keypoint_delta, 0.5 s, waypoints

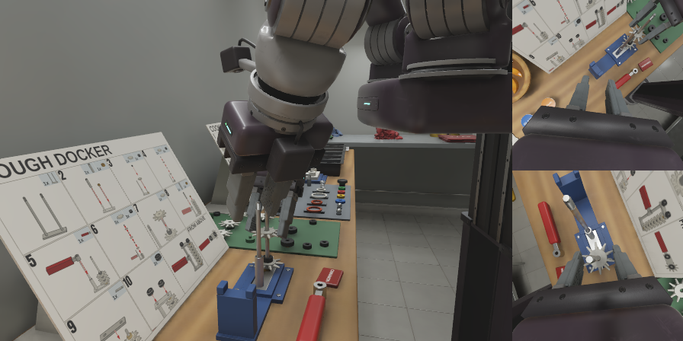R 15 231 609, -25 85 -47, -89 0 46, 54. L -5 113 378, -23 84 49, 91 1 42, 32. Base. Camera 326, 0 19 98, 100 2 0

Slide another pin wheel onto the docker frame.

R499521499491501507513501495 L501500500 B500500500
